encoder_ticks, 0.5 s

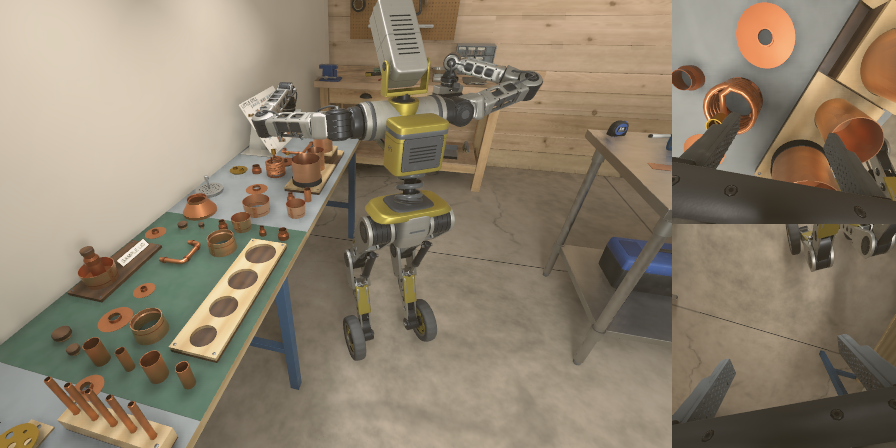R joints -4 100 31 135 -63 102 -129, 262 -308 278, 0 0 -100, 0 100 0, 110. L joints 78 51 -68 83 -99 101 15, 506 318 170, 0 0 -100, -26 -97 0, 90. Torso joints 366. Base. Camera -1002 526 720, 79 -22 -57, -28 -96 -2
2005,3183,2405,3584,1329,3205,579,110,2933,2626,1275,2991,917,3198,2217,90,366,0,0,2048

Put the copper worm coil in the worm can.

2005,3182,2405,3584,1328,3205,579,110,2907,2714,1283,2934,914,3165,2098,39,366,0,0,2048
